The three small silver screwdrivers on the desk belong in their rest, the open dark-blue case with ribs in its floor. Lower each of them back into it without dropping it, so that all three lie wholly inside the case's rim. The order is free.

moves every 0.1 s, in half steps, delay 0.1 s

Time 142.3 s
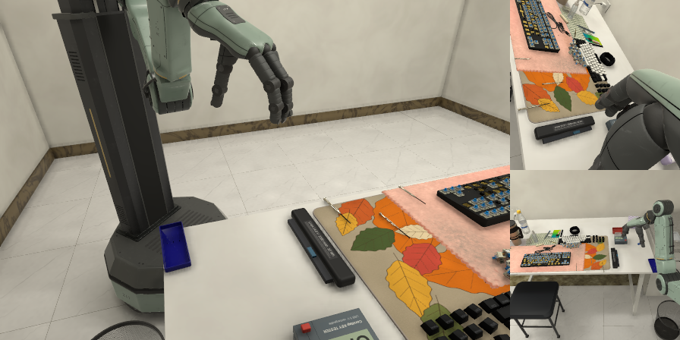C530 R495544385500600499586500450115t519487648i527625649m505626650r484626645e445553445

hold
Rm500498500
Ri497500500m500477498r500488501
Ri495500500m501448482r500451492
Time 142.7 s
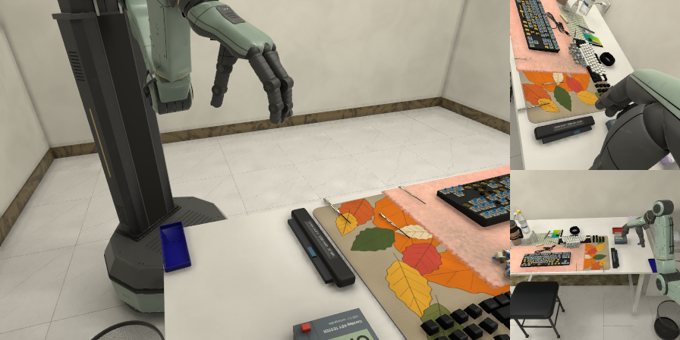C530 R495544385500600500586500450115t519487648i527625649m505624650r484626646e445553445

Ri493500499m502436455r502430465
Rm502454450r503441438
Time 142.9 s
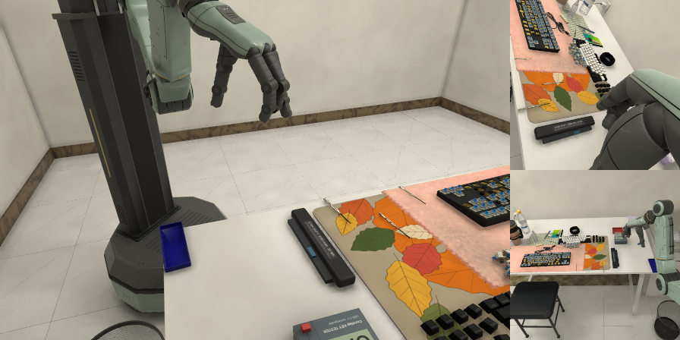C530 R495544385500600500586500450098t519487648i523624649m506585640r483591643e445553445

Rm502480465r504473445
Rm501496486
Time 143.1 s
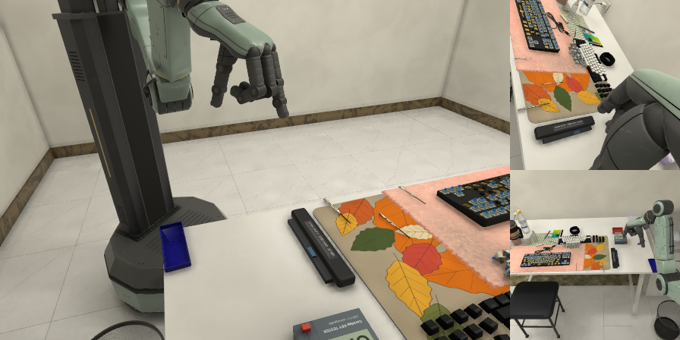C530 R495544385500600500586500450082t519487647i520621650m507555602r487549597e445553445

Rm500498492r500500491
Ri500501500m500500494
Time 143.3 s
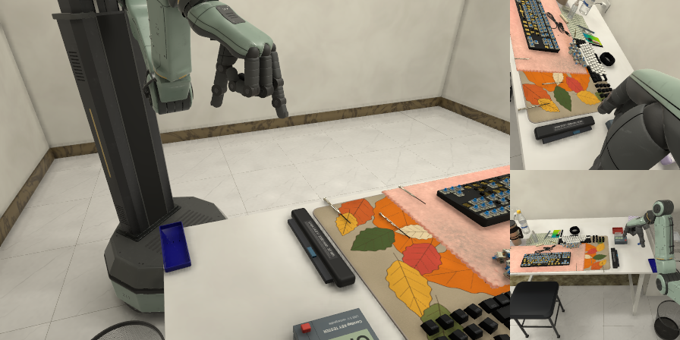C530 R495544385500600500586500450081t520487647i520621650m508553595r487548581e445553445

R514510498499492502500t500503501i500497500
R538524493500478504500t500507501i500494500
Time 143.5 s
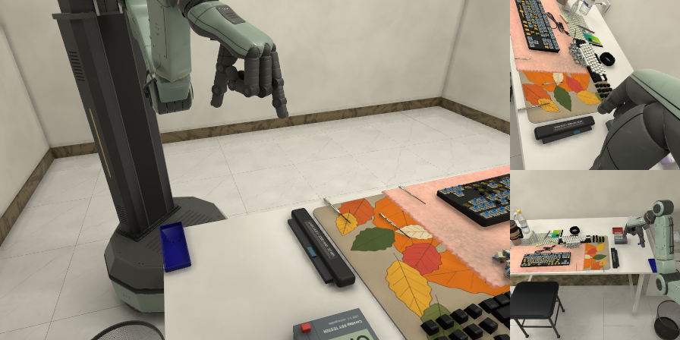C530 R495544385500600499587500450080t520487647i520621650m508552590r487548580e445553445

R552534491502468505500t500510501i500491500
R556538493500466504500t500511500i500490500
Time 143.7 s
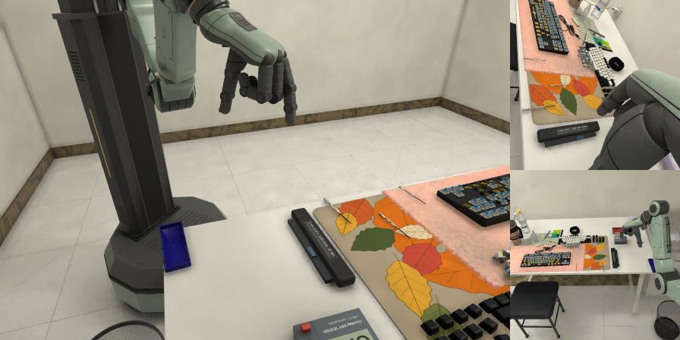C530 R500547384498600500592502460073t520492649i520615650m508553590r487548580e446552445

R556538497501466503500t500510500i500490500
R558540501502466501500t500510500i500490498
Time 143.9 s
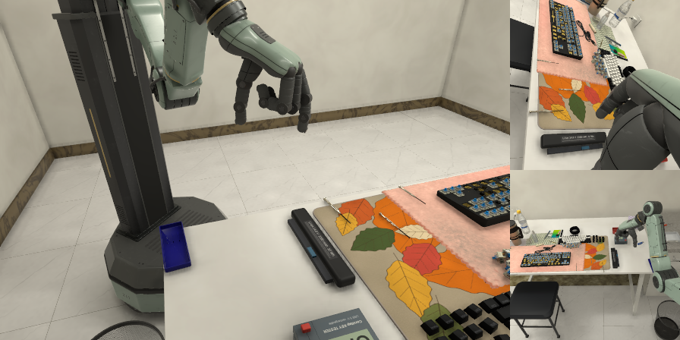C530 R507552384496600500596504472062t520499649i520609650m508553590r487548580e449550445

R557542503500466500500t500510500i500490492
R557544507498466499500t500510495i501490486
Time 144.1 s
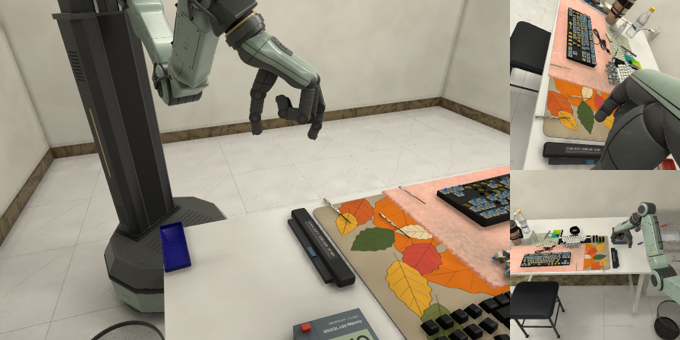C530 R513556384495600500599505485053t520505649i520602649m508553590r487548580e451548445

R557546512499466497500t501511488i502491483
R558546515502466496500t501510484i502491488
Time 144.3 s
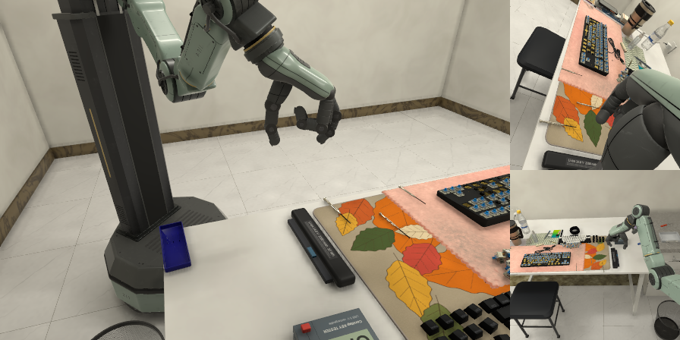C530 R519562385495600499600505499041t520513646i521594639m508553590r487548580e454546445

R558548519502466496500t501506487i501491495
R556550523500466496500t501506491i501490499
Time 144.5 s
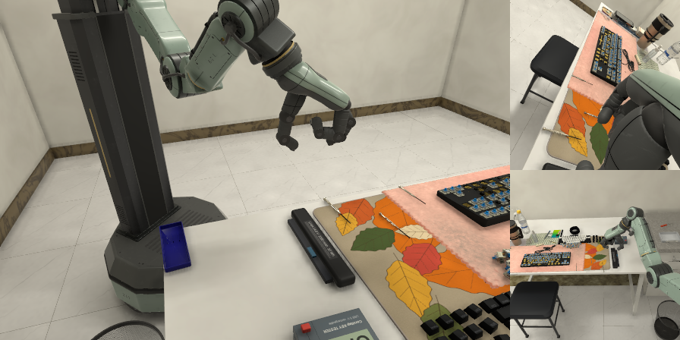C530 R526567387496600500599504512032t521520635i522588631m508553590r487548580e457544445

R551548527501470494500t501508495i501489500
R545544526501474494500t501510498i501495500
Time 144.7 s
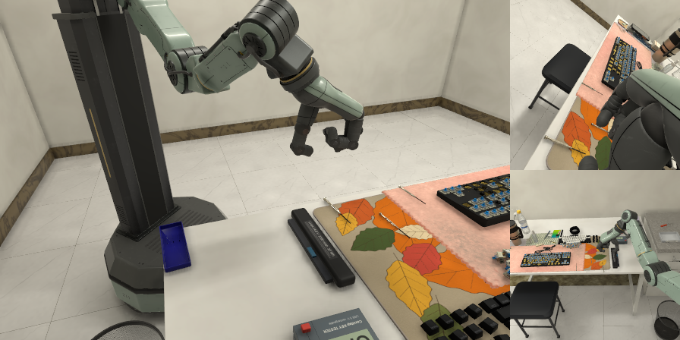C530 R532573390497600500597503525025t522523630i523582630m508553590r487548580e460541445

R529530518500482496500t501509499i501495500
R511512508t500506500
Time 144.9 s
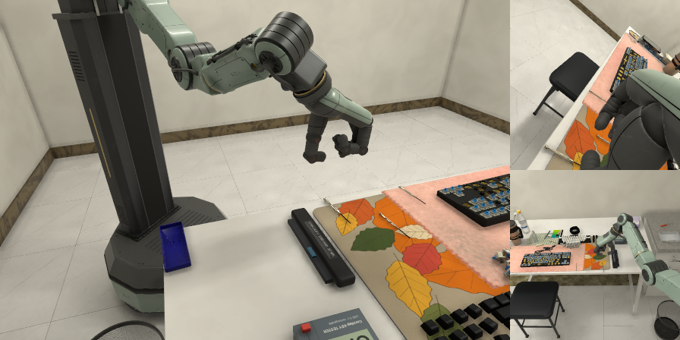C530 R537577392499600500594501534017t522529629i523578631m508553590r487548580e463539446

Rt500507500i500497500
R500498500499500497500t500499499i500497499
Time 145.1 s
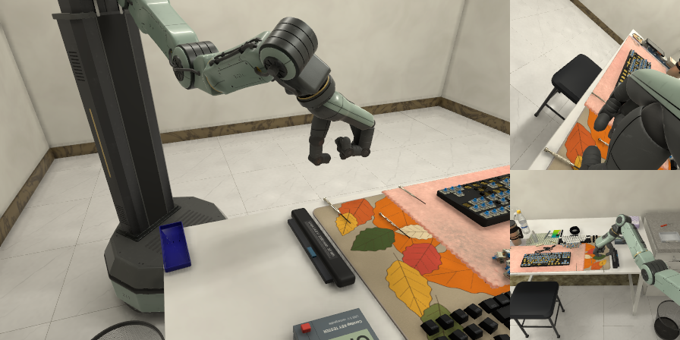C530 R538578393499600500594501535012t522533629i524576631m508553590r487548580e463539446

Rt500505497i501491496m500500497r500500497
Rt500499500i500500501m500499500r499500500
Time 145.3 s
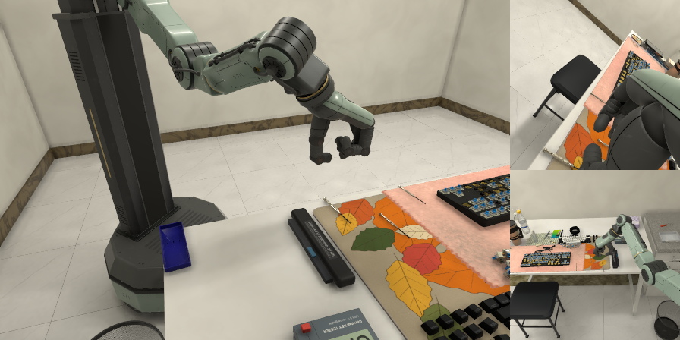C530 R538578393500600500594500535010t522534628i524574630m508553589r487548580e463539446

Rt500502501i500502501m500500501r500500501
R497506501t500501500i500501500m500500501r500500501
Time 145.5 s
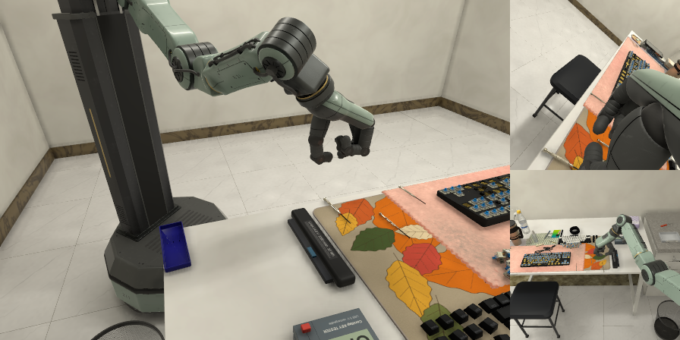C530 R538578393500600500594500535006t522536628i524572630m508552588r486548579e463539446

R499518502t500502500i500502500m500500501e500518500
R500534500e500532500
